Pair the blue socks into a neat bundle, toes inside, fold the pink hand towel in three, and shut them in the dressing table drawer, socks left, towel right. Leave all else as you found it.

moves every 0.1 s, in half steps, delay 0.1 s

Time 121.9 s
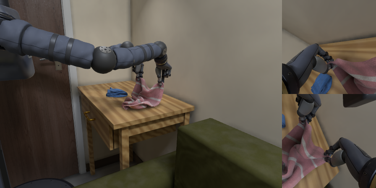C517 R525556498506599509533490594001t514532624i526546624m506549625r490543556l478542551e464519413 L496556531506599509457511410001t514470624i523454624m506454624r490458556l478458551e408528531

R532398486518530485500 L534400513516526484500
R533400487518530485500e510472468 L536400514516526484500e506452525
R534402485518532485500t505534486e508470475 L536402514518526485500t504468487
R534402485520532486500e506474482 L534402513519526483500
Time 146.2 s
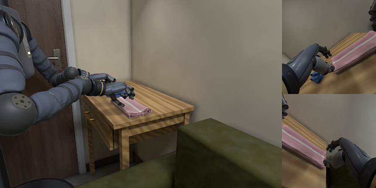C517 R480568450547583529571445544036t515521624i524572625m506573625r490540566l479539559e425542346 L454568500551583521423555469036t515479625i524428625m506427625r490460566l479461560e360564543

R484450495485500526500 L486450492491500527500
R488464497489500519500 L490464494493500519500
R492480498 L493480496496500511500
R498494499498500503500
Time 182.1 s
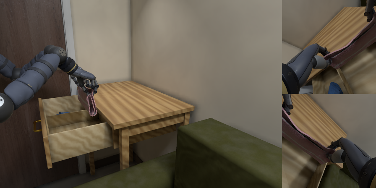C517 R433566464507600504580492559002t516547623i523564625m506563624r490543556l478542551e391550375 L406565511508600503408508462003t515454623i523435625m506436624r490457556l478458551e314554525

R494586499498500503500e479522488 L494586499499500506500
R497586498498500503500t503526486 L497586498
R498584496498500503500 L497584498498500503500
R497584498498500503500 L496584500498500503500
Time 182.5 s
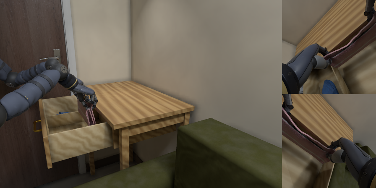C517 R431585463504600503581495559002t516547623i523564625m506563624r490543556l478542551e386555373 L405584510505600502408505462003t515454623i523436625m506436624r490457556l478458551e306559523

R493584496498500503500 L493584496498500503500e481514489
R486578492497500505500 L488578493500500504500
R479566488497500505500 L480566490499500506500
R474552485494500506500 L471554485496500507500
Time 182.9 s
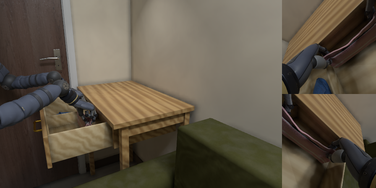C517 R429602462501600500581499559002t516546623i523564625m506563624r490543556l478542551e380560372 L403602509501600501407501462003t515454623i523436625m506436624r490457556l478458551e302563520

R467544481494500506500 L465544481496500507500
R463540480496500507500 L461540479497498510500
R459538478495500509500 L461536479497498510500
R460536476493500508500 L460534476497500510500
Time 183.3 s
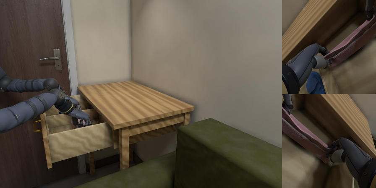C517 R421612458496600497581506559002t516546623i523564625m506563624r490543556l478542551e376563370 L395612505494600498408494461003t515454623i523436625m506436624r490457556l478458551e297565517

R460534476493500508500 L459536478497500510500
R461534479495500509500e489506484 L461534479497500510500
R465530481495500509500 L465530481498500508500
R474524485496500507500t503524487i499488496m500489495 L473524486497500505500t504475487i499514496m500511496
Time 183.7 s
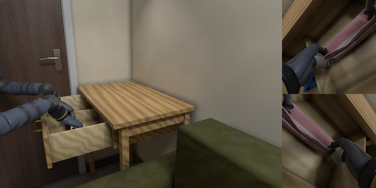C517 R412620453490599492580513559002t516546623i523564625m506563624r490543556l478542551e372565366 L386620500488599495409487462003t515454624i523436625m506436624r490457556l478458551e292567515

R488512493t501509494i500494498m500495497r500499503l500500502 Lt502490494i500507498m500505498r500502502l501501502
Rt499487500i500504500m500505500r500499504l501497505 L497504498t500512500i500497500m500496500r500502506l501502506
Rt499477501i500508501m500509501r500498508l500498506 Lt500522501i500492500m500492501
Rt499476501i500510501m500510502r500499504l500499504 Lt500523501i500490501m500490502r500501504l500501504
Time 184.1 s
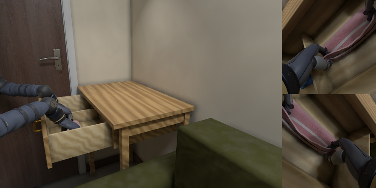C517 R410622451487599491580515558010t516539623i523564624m506564623r490542559l479540554e371566365 L383622498486599494409485462010t515461623i523436625m506436624r490459560l479460555e290568515

R500500500t499484501i501509501m500509502l500500502 Li500491501m500491502r500500502l500500503
Rt500495500m500507502r500500502l501500502 Lt500505500i500493501r500500502l500500504
Rt500501500i501505500 L501502503i500495500m500495501r500500502l500500504
Ri501503501l500500502 Lr500500502l500500504
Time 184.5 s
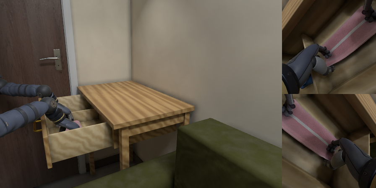C517 R410622451488599491580515558037t515520624i524573625m506573625r490541564l479539558e371566364 L383622498486599494409485462037t515480624i523428625m506428625r490459564l479461559e290568514

Rr500500502 Lt500499500r500500502
Ri500503501 Li501498500l500500501
Rt500505500i500499500m500498500r500499500l501500500 Lt500497499i500499500m500499500l500500499
Rt500506499i500498499m500497499r500500497l501500498 Lt500493499i500502500m500503500r500500498l500500498
Rm500497499 Lt500490498i500504500m500504499r500500497l501500497
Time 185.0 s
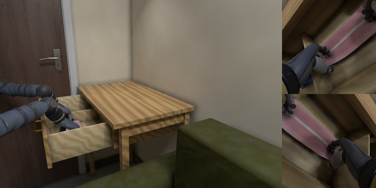C517 R410622451488599491580515558033t515524624i524573626m506573625r490540565l479539559e371566364 L383622498486599494409485462035t515477624i523427625m506427625r490459566l479461561e290568514

Rr500500497l500500497 Lr500500497
Rt500499500r500501498 Lt500496500m500503500r500500497l501500497
Rm500500501 Lt500500501r500500497
Lt500502501r500500497l500500497
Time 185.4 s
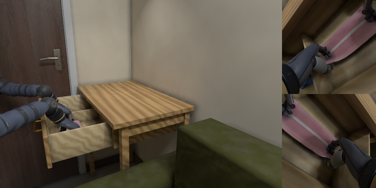C517 R410622451488599491580515558029t515527623i524571625m506570624r490541562l479540556e371566364 L383622498486599494409485462023t515469623i524430625m506431624r490459562l480461558e290568515

Rt500499501r500500501l500500501 Lt500501500i500501500r500499498
R498500499t500498500r500499502 Lt500502500l500499498
R488488493t500499500l500500502 L492494498r500500501l500499500
R475474487 L484484493t500502501r499500502
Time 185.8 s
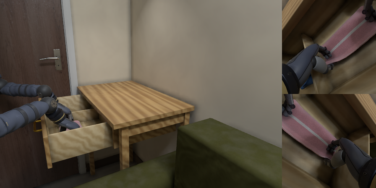C517 R410621451487599491580515558031t515525624i524571625m506571625r491541563l478540557e371566364 L383622498486599494409485462024t515471623i524431625m506432625r490459560l479460555e290568515

R471456485r500500501 L480476490500500500500m500499501r499500503l500500502
R475442487t500497501i500501501m500501500r500500502l500500502 L480472490
R485430494 L482466491t500505500i500498500m500498500r500501505l500502503e491494511
R498420499r500500502 L485464491t500506500i500497501m500497500r500501503l500501503e495494513
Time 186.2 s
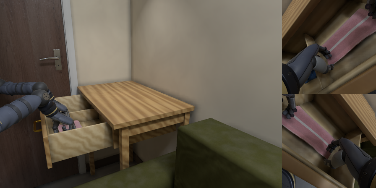C517 R404611448488599491580515558033t515523624i524572625m506571625r491540565l478539559e370565360 L379616496486599494409485462026t515472624i523431625m506431625r490459563l479460557e287568515

R505410503501500498500t500499500 L492458493r500500502l500500502
R504406505503500495500t500505500i500496500m500497500 L498452496r500500501
R490412501513498482500t500513500i500487500m500488500 L502446501
R476422497524496468500t500513500i500487500m500488500 L503442502
